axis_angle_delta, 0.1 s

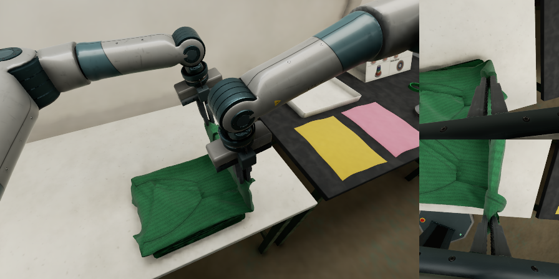R 423 -88 269, 8 -19 -98, 37 -91 21, 7. L 640 3 269, 8 -19 -98, 38 -90 21, 7. Base. Head 0 48. Camera 135 1 737, 67 0 -75, 0 -100 0

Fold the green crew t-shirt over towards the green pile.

right position: 0.0 -0.1 0.0; rotation: 0.33 0.27 -0.90 0.1; gripper: 0.5
left position: 0.0 -0.1 0.0; rotation: 0.96 0.18 -0.21 0.1; gripper: 0.6
base: -1.8 5.1 0.0
